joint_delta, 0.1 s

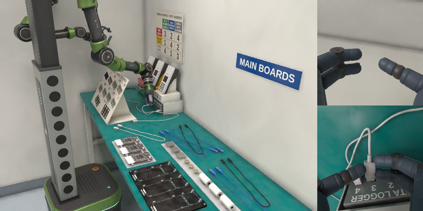R joints -11 5 67 -36 -93 -57, 442 -218 853, 1 -2 -100, 29 96 -2, 10, tips 0 -14 128, 12 13 131, -12 13 131. L joints 5 -50 143 4 -32 -5, 393 236 1263, 98 4 19, 19 1 -98, 23, tips 0 20 130, 12 -20 130, -12 -19 130. Torso joints 842. Base. Camera -414 -1726 1557, 49 79 -38, 85 -52 0

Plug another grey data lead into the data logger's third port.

R495540384456607462490t500506496i500493496m500495498 L499499500499502502499t500500499i500500500m500500500 B500500500
